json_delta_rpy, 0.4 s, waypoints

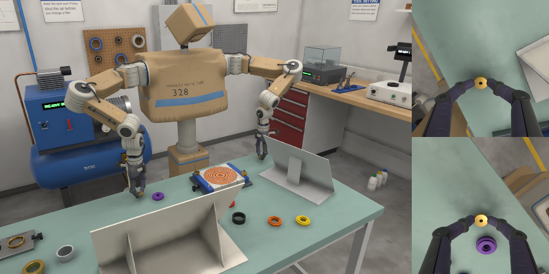R 302 -348 25, 0 0 -100, -74 68 0, 21, tips 0 -18 146, 0 20 146. L 278 288 26, 0 0 -100, 97 -22 0, 20, tips 0 19 145, 0 -18 146. Base. Camera 1322 -545 728, -81 41 -41, 45 89 -1

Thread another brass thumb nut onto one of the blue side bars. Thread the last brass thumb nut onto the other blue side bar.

{"right": {"position": {"x": 7.1, "y": 16.6, "z": 57.6}, "rotation": {"roll": 0.1, "pitch": -0.1, "yaw": 12.0}, "grip": 0.05, "thumb": {"thumb_x": 0.0, "thumb_y": 10.3, "thumb_z": -3.7}, "index": {"index_x": 0.0, "index_y": -16.7, "index_z": -5.9}}, "left": {"position": {"x": 1.4, "y": -14.8, "z": 58.1}, "rotation": {"roll": 0.0, "pitch": -0.1, "yaw": 12.5}, "grip": 0.04, "thumb": {"thumb_x": 0.0, "thumb_y": -10.3, "thumb_z": -3.7}, "index": {"index_x": 0.0, "index_y": 14.9, "index_z": -5.2}}}
